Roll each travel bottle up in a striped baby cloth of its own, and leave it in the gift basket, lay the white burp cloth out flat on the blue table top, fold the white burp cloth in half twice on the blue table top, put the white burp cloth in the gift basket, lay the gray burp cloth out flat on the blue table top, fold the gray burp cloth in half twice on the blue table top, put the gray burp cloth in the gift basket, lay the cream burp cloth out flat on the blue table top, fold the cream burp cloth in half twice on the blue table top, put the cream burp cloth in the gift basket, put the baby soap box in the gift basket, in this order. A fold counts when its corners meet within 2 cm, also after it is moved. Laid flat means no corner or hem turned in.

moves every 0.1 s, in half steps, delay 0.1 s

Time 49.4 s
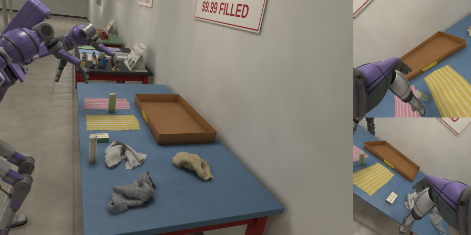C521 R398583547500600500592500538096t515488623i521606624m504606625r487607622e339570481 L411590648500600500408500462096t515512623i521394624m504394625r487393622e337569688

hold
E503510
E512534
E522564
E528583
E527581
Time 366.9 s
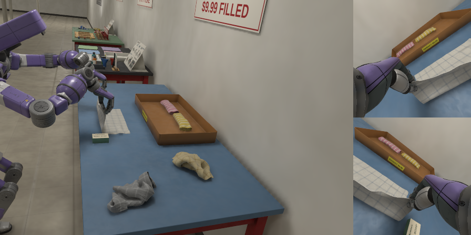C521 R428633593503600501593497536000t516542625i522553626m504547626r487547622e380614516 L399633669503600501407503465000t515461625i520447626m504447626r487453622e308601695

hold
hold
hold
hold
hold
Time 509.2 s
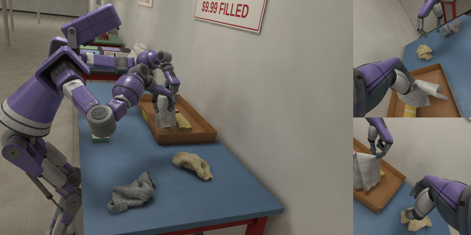C521 R501609558515599507590483540041t515519624i521575625m504575625r488575622e450599481 L507611618500600500435500576000t514459624i516444624m506455563r490457556e429587666

hold
hold
hold
hold
hold
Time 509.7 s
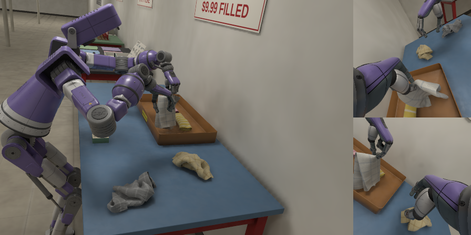C521 R501609558515599507590483540041t515519624i521575625m504575625r488575622e450599481 L507611618500600500435500576000t514459624i516444624m506455563r490457556e429587666

hold
hold
hold
hold
hold
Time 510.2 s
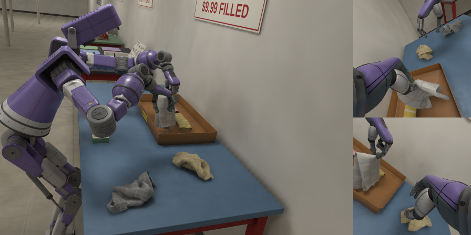C521 R501609558515599507590483540041t515519624i521575625m504575625r488575622e450599481 L507611618500600500435500576000t514459624i516444624m506455563r490457556e429587666

L497494501500496500500
L497486503500492500500
L494476504500486500500
L492468505500482500500
L488462504500478500500
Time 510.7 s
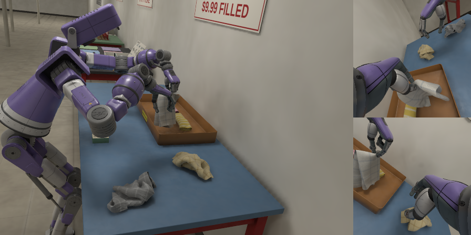C521 R501609558515599507590483540041t515519624i521575625m504575625r488575622e450599481 L506608619500600500429500571000t514459624i516444624m506455563r490457556e428586668

L485458505500474500500
L485460507500472500500
L482466508500474500500e489478519
L481474506500474500500
L480480508500472500500
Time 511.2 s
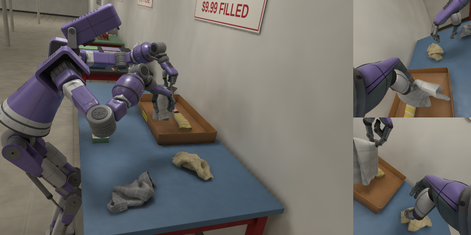C521 R501609558515599507590483540041t515519624i521575625m504575625r488575622e450599481 L501598620501600500415501552000t514459624i516444624m506455563r490457556e425581672

L479484505499474502500
L476486506499474502500
L475488506500472500500
L473490505500472500500
L471492504500474500500
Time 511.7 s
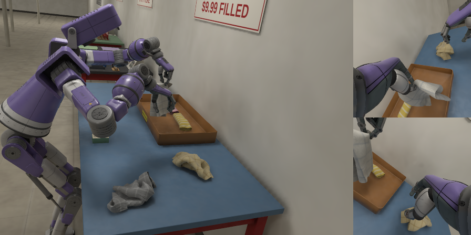C521 R501609558515599507590483540041t515519624i521575625m504575625r488575622e450599481 L495594622501600500404501529000t514459624i516444624m506455563r490457556e423579676

L469492503500474500500
L469494503500472500500
L467494503499472502500
L464494504499474502500
L463494503500474500500
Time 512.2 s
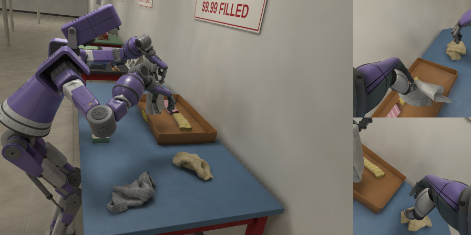C521 R501609558515599507590483540041t515519624i521575625m504575625r488575622e450599481 L486592623500600499400500503000t514459624i516444624m506455563r490457556e420577678

L463494503502472501500e493482508
L463496501502472501500
L466498500499476502500e493480506
L470500502499480502500e491472507
L476500502499484502500e491472507
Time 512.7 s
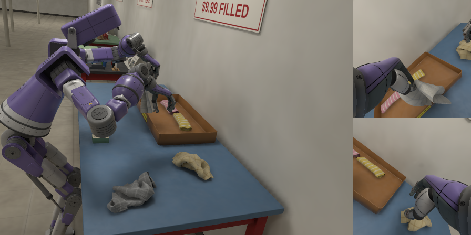C521 R501609558515599507590483540041t515519624i521575625m504575625r488575622e450599481 L477591623501600500402501481000t514459624i516444624m506455563r490457556e419572680

L482500502500490500500e495482502
Le494488504
L498500499500498500500
hold
L500500500
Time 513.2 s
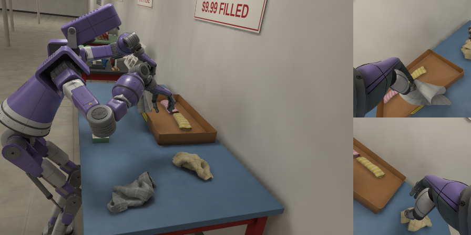C521 R501609558515599507590483540041t515519624i521575625m504575625r488575622e450599481 L474592624501600500403500475000t513459624i516444624m506455563r490457556e417569681

hold
B495501500
B486503500
B475507500
B465511500
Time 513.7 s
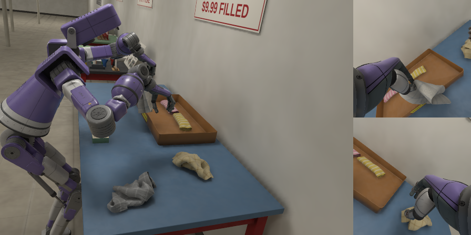C521 R496609557515599507590483540041t515519624i521575625m504575625r488575622e444599480 L470592623500600500403500475000t513459624i516444624m506455563r490457556e412569680

B455514500
B448516500
B441518500
B437519500
B434520500
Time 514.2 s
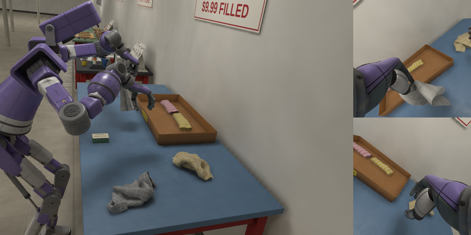C521 R470609556515599507590483540041t515519624i521575625m504575625r488575622e415599478 L444592622500600500403500475000t513459624i516444624m506455563r490457556e383569679

B435520500
B435520500
B438519500
B444517500
B450515500
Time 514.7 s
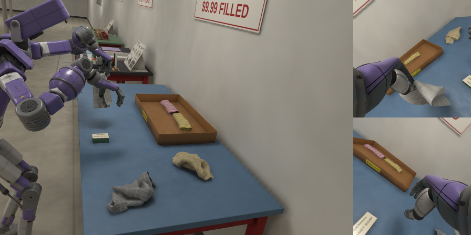C521 R434608554516599507590483540041t515519624i521575625m504575625r488575622e380599476 L408591620501600500403501475000t513459624i516444624m506455563r490457556e348569677

B458512500
B467510500
B477507500
B489504500
hold
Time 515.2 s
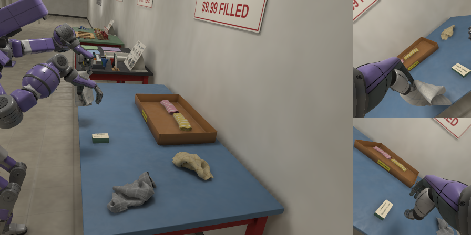C521 R415608553516598507590483540041t515519624i521575625m504575625r488575622e364599475 L389591619501600500403501475000t513459624i516444624m506455563r490457556e332569676

hold
hold
hold
hold
hold
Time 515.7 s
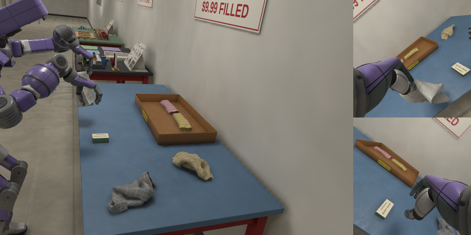C521 R416609553515599507590483540041t515519624i521575625m504575625r488575622e364599475 L389591619501600500403500475000t513459624i516444624m506455563r490457556e332569676

hold
hold
hold
hold
hold
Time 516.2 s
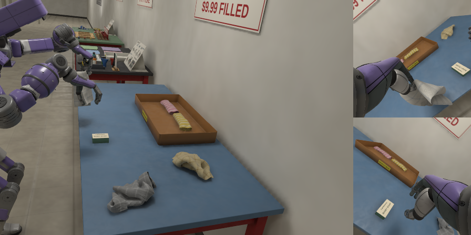C521 R416609553515599507590483540041t515519624i521575625m504575625r488575622e364599475 L389592619501600500403500475000t513459624i516444624m506455563r490457556e332569676

hold
hold
hold
hold
hold
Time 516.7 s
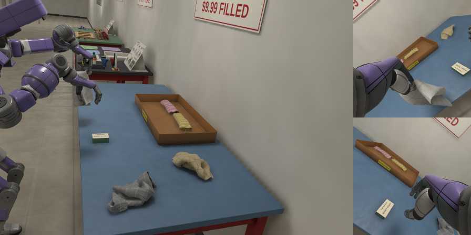C521 R416609553515599507590483540041t515519624i521575625m504575625r488575622e364599475 L389592619501600500403500475000t513459624i516444624m506455563r490457556e332569676

hold
hold
hold
hold
hold
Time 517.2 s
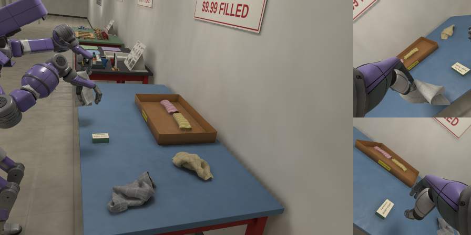C521 R416609553515599507590483540041t515519624i521575625m504575625r488575622e364599475 L389592619501600500403500475000t513459624i516444624m506455563r490457556e332569676

hold
hold
hold
hold
hold
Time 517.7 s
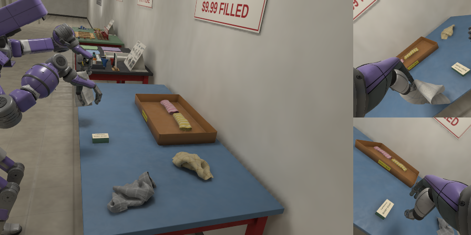C521 R416609553515599507590483540041t515519624i521575625m504575625r488575622e364599475 L389592619501600500403500475000t513459624i516444624m506455563r490457556e332569676

hold
hold
hold
hold
hold
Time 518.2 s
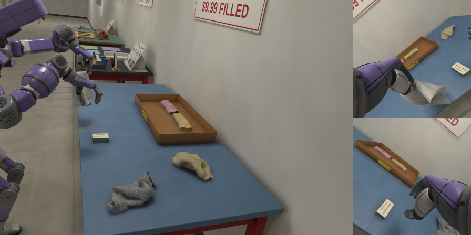C521 R416609553515599507590483540041t515519624i521575625m504575625r488575622e364599475 L389592619501600500403500475000t513459624i516444624m506455563r490457556e332569676

hold
hold
hold
hold
hold
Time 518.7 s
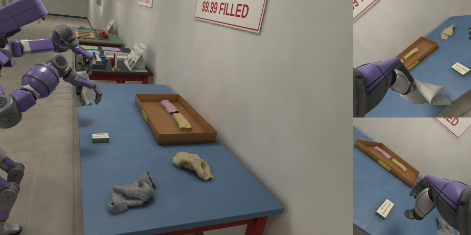C521 R416609553515599507590483540041t515519624i521575625m504575625r488575622e364599475 L389592619501600500403500475000t513459624i516444624m506455563r490457556e332569676

hold
hold
L496502500498496499500
L491504501498494499500e494492504
L485506501496490499500e488484508
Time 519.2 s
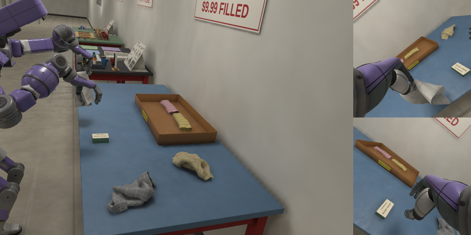C521 R416609553515599507590483540041t515519624i521575625m504575625r488575622e364599475 L388592619501600499404500473000t513459624i516444624m506455563r490457556e332569676

L480508501494486498500e489486507
L475514499494482498500e488486508
L472518500492480499500e486484510
L472518500492478497500e486484510
L472520500492478497500e488488508
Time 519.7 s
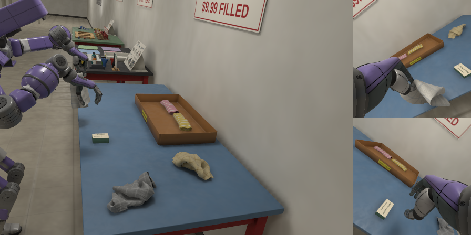C521 R416608553515599507590483540041t515519624i521575625m504575625r488575622e364599475 L381596618504600493410501456000t513459624i516444624m506455563r490457556e328565679

L472522500492480497500e489490507
L474528501492480497500e492498505
L477526500492480497500e493492506
L477530500492480497500e492490504
L480530503493480495500e494496504
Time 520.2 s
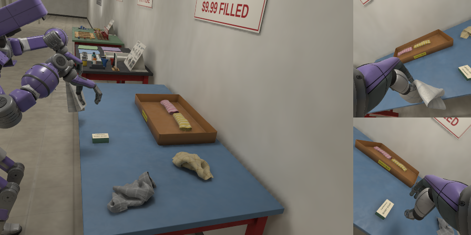C521 R416609553515599507590483540041t515519624i521575625m504575625r488575622e364599475 L376603618509599488419500441000t513459624i516444624m506455563r490457556e326563680

L482532502493482495500
L482532502493484495500e499504502
L485532501495484496500e500496500
L487532501496486494500e503500499
L489534500497488497500
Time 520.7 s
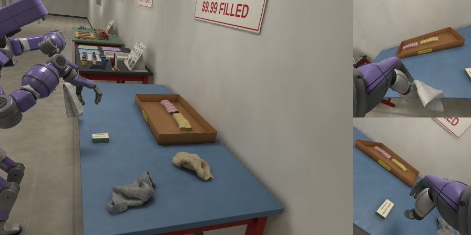C521 R416609553515599507590483540041t515519624i521575625m504575625r488575622e364599476 L372611619516597484429500430000t513458624i516444624m506455563r490457556e325564681

L491536501498490499500
L496536500498494499500
L500536500499496497500
L500536500500496500500
L500536500
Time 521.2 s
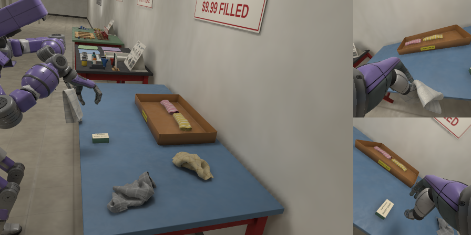C521 R416609553515599507590483540041t515519624i521575625m504575625r488575622e365599476 L371621619518597484433500425000t513458624i516444624m506455563r490457556e327570680

L502536501500498500500
L502536501
L502538501500498500500e503520497
L502536501e503516497
L506536502500498500500e503516497
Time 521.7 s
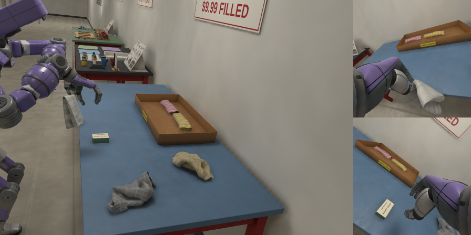C521 R416608553515599507590483540041t515519624i521575625m504575625r488575622e364599475 L371630619518597484435500424000t513458624i516444624m506455563r490457556e328575680

L514530507497498501500
L524522511497500503500
L529516513495502507500
L531512514495502509500
L533508514495502509500
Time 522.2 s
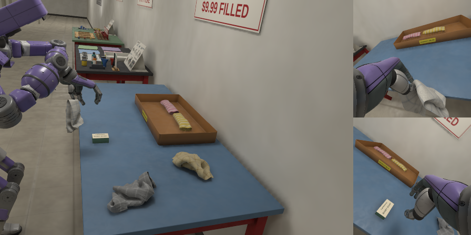C521 R416609553515599507590483540041t515519624i521575625m504575625r488575622e364599475 L377636621513597481435494425000t513458624i516444624m506455563r490457556e327578681

L533510514493502506500
L533510514493500506500
L533512514495500509500
L531514514494502511500
L531516514495504509500
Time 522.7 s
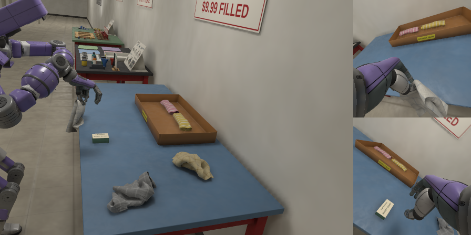C521 R416609553515599507590483540041t515519624i521575625m504575625r488575622e364599475 L386640625504597475434484426000t513458624i516444624m506455563r490457556e326579681

L531518514495506509500
L530520511492506510500
L529522513492508510500
L527522512495508509500
L524518511495508509500
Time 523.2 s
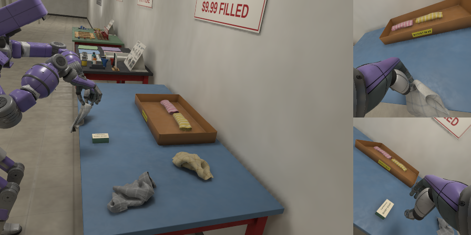C521 R416609553515599507590483540041t515519624i521575625m504575625r488575622e364599475 L393645628494595470432474432000t513458624i516444624m506455563r490457556e327582681

L521516508495508509500
L517514506495506507500
L511510504499504504500
L506504502
hold
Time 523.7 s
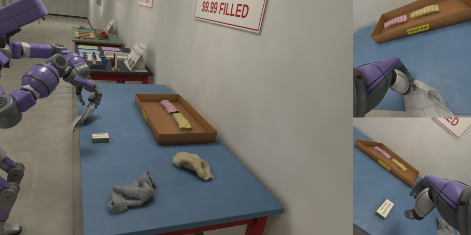C521 R416609553515599507590483540041t515519624i521575625m504575625r488575622e364599475 L396648629488594468430469436000t513458624i516444624m506455563r490457556e328583679

L500500500500500500500
hold
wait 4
R497504503501500498500t500499500 L502500501
R491510507503498497500r500501500 L504502501499502502500
R485518512507496494500 L506504500499504502500
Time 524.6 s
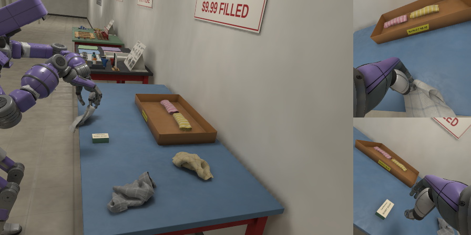C521 R415610554516598508589482541042t515519624i521575625m504575625r488576622e364600475 L397648630488594468430469436000t513458624i516444624m506455563r490457556e329583679

R482524515507496492500t500498500i500501500m500501500r500502500 L511504500499504502500
R479530516509496488500 L513504500499504504500
R478534520511496487500i500502500m500502500r500502500 L515506501499506504500
R475536521511494487500r500501500 L515508499499506504500
R475538521510494489500t501498500i500502500m500502500r500501500 L515508499499506504500
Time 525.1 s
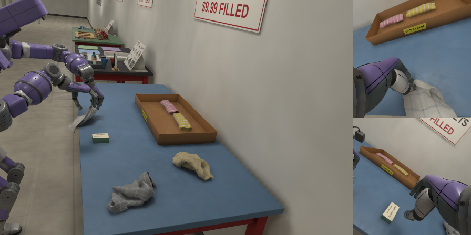C521 R410617559526595517585469542045t514517624i521577625m504577625r487578622e357603471 L400649630483593468428466440000t513458624i516444624m506455563r490457556e331584677

R475538521510494489500r500501500 L515506499499506504500
R475538521511494487500t500498500m500502500r500502500 L515508499499508504500
R480536518511494487500i500501500 L516508502500508506500
R488524510 L515508501500506506500
R496510505 L511504500499504502500
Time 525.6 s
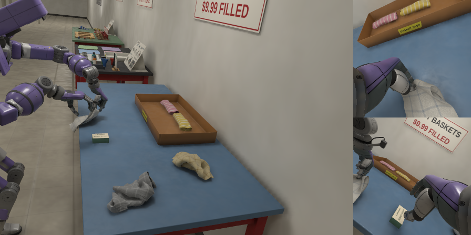C521 R405626564534590526580458543050t515515624i521579625m504580625r487580622e350608468 L404651630477592468426462445000t513459624i516444624m506455563r490457556e334585674

hold
hold
hold
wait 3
R503500499
hold
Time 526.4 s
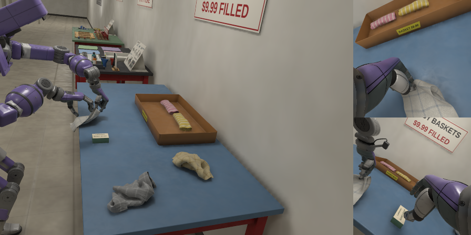C521 R405626564534590526580458543050t515515624i521579625m504580625r487580622e350608468 L404651630477592468425462445000t513459624i516444624m506455563r490457556e334585674

hold
hold
R499506504t500495500i500505500m500505500r500505500 L502500501
R497514508499500502500t500497500i500503500m500502500r500503500 L502502501499500502500
R495522513499500504500t500496500i500504500m500503500r500503500 L504502500499502502500
R496528516499500504500i500501500 L509504499501502503500
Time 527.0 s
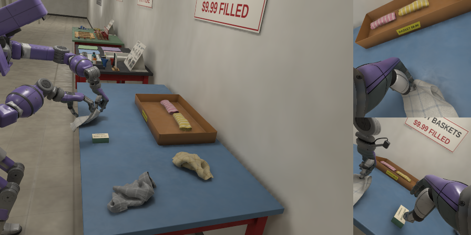C521 R405628565533591526580459543056t515512624i521582625m503582625r487583622e350611470 L404652630476591468426461445000t513459624i516444624m506455563r490457556e335585673

R494536521500498504500 L511504498500504504500
R492540523500498504500t501500500m501500500 L511506498499504504500
R491544524499500504500t500501500 L511506498499506504500
R491544524i500499500r500499500 L513506499500506504500
R488544526499500502500m500499500 L515506499500506506500
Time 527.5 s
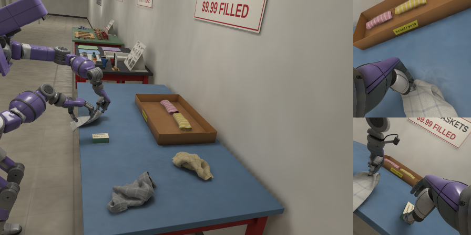C521 R403638570530592526581462544058t515510624i521583625m504583625r487584622e349620476 L407653629472591468425459449000t513459624i516444624m506455563r490457556e338586670

R488542526i499500500r500499500 L514506497500508506500
R485538524505498493500r500501500e480528514 L516506497500510506500
R480536520509496486500t500499500i500501500m500501500 L516508497500510506500
R476530514513496483500 L513508499500510506500
R475524510516496480500 L511506498500508504500
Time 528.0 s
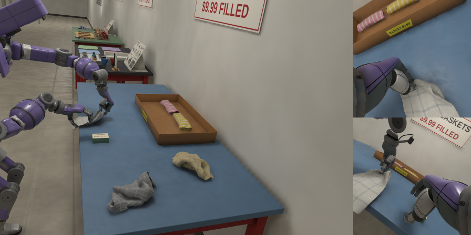C521 R398649577535588531577454543058t515510624i521583625m504583625r487584622e342628479 L411655629463588471424453456000t513459624i516444624m506455563r490457556e342588664

R476520508516494478500 L511504500500508504500
R476520506515494476500t500499500i500501500m500501500r500501500 L511504500502508505500
R477524504515494476500 L511506498502510505500
R475526504516496478500 L513506499500510504500
R475530504516496478500 L513506500500510506500
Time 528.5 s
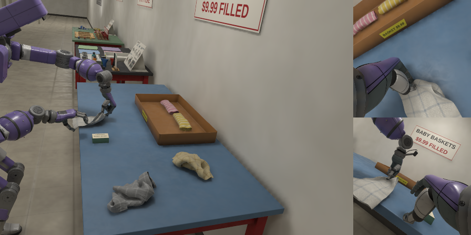C521 R393654579549575544565435539060t515509624i521584625m504584625r487585622e322635479 L413656628457587475422450461000t513459624i516444624m506455563r490457556e346589658

R478532502515496476500 L513506500502510505500
R480530501512496479500 L513506499502508505500
R482528502510496484500 L511506500501506503500
R487524500509498488500 L509506499501506503500
R490522498505500491500 L506504500
